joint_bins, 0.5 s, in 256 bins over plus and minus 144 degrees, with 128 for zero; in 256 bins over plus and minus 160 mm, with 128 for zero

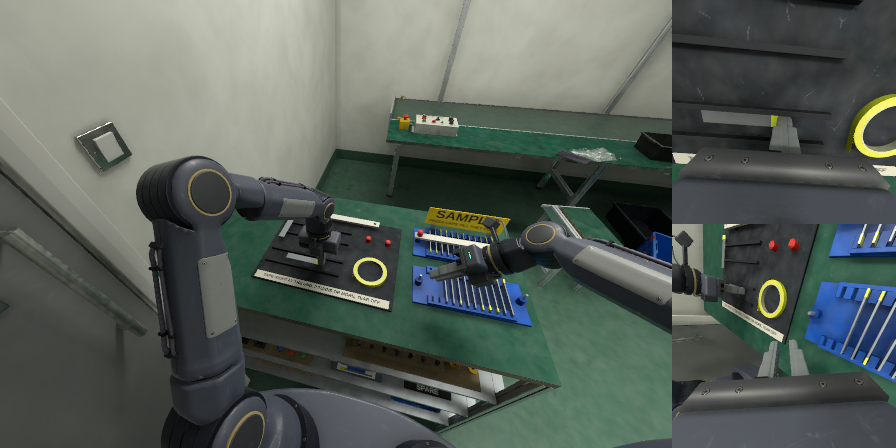R joints 48 29 55 104 -2 54 -13, 444 -139 126, 5 67 -74, 31 -72 -63, 15. L joints -6 37 1 95 -25 53 21, 494 174 23, 0 0 -100, -3 -100 0, 0. Torso joints 498. Base. Camera 52 18 635, 69 17 -70, 24 -97 0

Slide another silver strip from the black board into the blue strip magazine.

128 128 128 128 128 128 128 34 136 126 127 127 129 128 118 0 128 128 128 128
